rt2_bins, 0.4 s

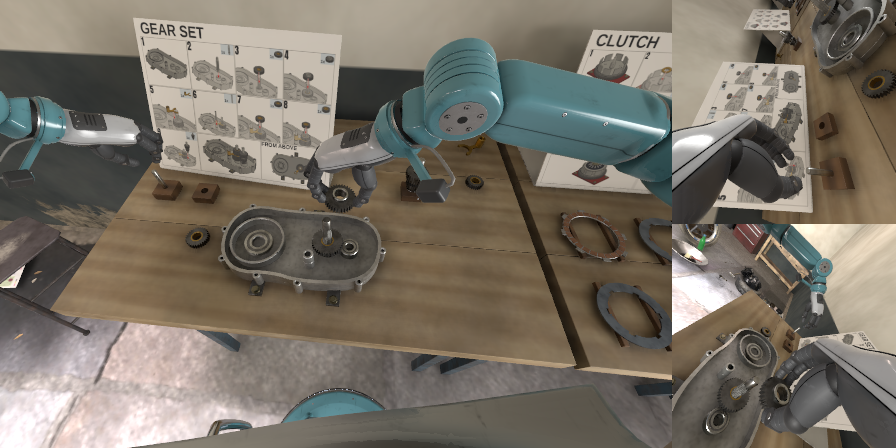R 444 -45 146, 9 4 -99, 38 92 7, 41, tips 15 17 124, 24 73 125, 6 74 125. L 620 325 105, 37 6 -93, -33 94 -7, 23, tips 15 -28 125, 23 -65 125, 6 -66 125. Base. Head -6 55. Camera 161 -8 478, 57 -6 -82, -11 -99 0

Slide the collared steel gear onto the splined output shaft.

0 115 144 119 121 142 133 186 128 128 128 128 128 128 128 128 128 128 128 128 128 128 128 194 128 128 128 128 128 128 128 128 128 128 128 128 128 128
